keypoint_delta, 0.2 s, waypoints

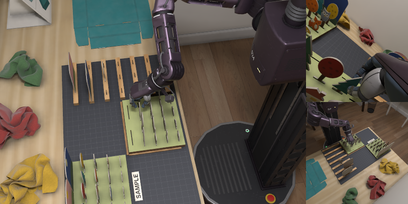R -47 1109 730, -5 100 -1, -100 -5 -5, 7, tips 13 26 105, 13 53 106, 5 36 62, -9 34 55, -18 32 49. Base. Camera 1206, 0 83 56, 100 0 0

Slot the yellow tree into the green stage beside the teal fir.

R500498500t500499500i500500500m500500500r500500500l500500500 B500500500
